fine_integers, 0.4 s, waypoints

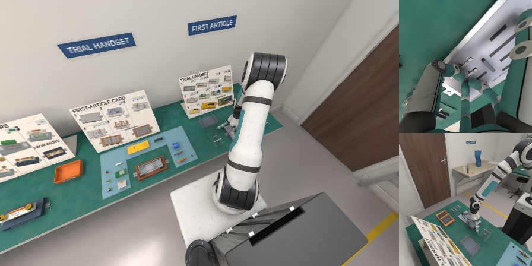R 444 -314 15, -3 -4 -100, -99 15 2, 12, tips 0 -13 132, 112 -36 130, 9 11 133, -8 11 133, -112 -37 130. Base. Camera 8 155 817, 52 -24 -82, -41 -91 0
44381,-31447,1544,20129,-23513,151,1152,0,-1346,13208,11190,-3619,12967,857,1092,13294,-842,1112,13270,-11215,-3662,12981,0,0,0

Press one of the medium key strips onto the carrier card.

44374,-31443,1752,20131,-23512,154,1172,0,-1354,13206,11172,-3668,12981,922,1085,13295,-905,1107,13276,-11225,-3634,12990,-1,-1,0
